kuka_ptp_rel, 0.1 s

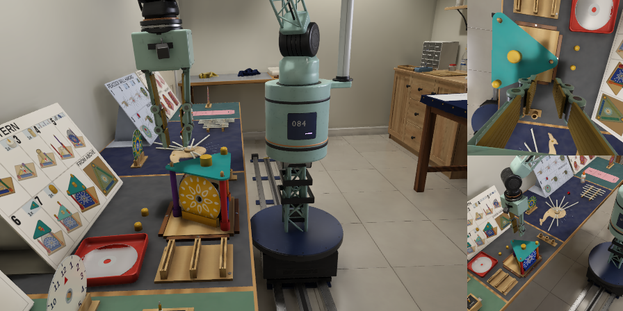R joints 31 43 91 1 47 -31, 755 -429 202, -1 1 -100, 0 -100 -1, 35. Torso joints 162. Camera 1536 -278 429, -94 -1 -34, 0 100 -4

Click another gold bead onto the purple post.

PTP_REL {A1 1.11, A2 1.44, A3 -2.76, A4 0.02, A5 1.35, A6 -1.12}
GRIP(42.4)
